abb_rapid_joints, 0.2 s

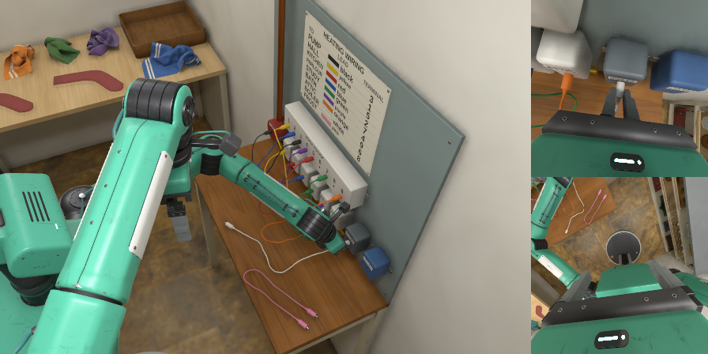R joints 160 13 -103 79 -23 107 -111, 348 5 1533, 0 0 -100, 0 -100 0, 110. L joints 78 37 -88 86 48 -71 72, 764 243 959, 54 15 -83, 27 -96 0, 13. Torso joints 688. Base. Camera 417 -467 2110, 10 66 -74, 99 -16 -1
T_ROB_R: MoveAbsJ [160.1,12.6,-103.3,79.3,-23.4,106.9,-111.2], vmax, fine, tool0;
T_ROB_R: g_MoveTo 110.0;
T_ROB_L: MoveAbsJ [77.6,37.2,-88.2,86.1,47.8,-70.9,72.1], vmax, fine, tool0;
T_ROB_L: g_MoveTo 13.5;
Set_torso [688.5];
Set_base [0.0,0.0,0.0];

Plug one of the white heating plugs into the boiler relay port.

T_ROB_L: MoveAbsJ [77.5,37.1,-88.2,85.8,47.9,-70.7,71.9], vmax, fine, tool0;
T_ROB_L: g_MoveTo 26.3;
Set_base [0.1,0.1,0.0];
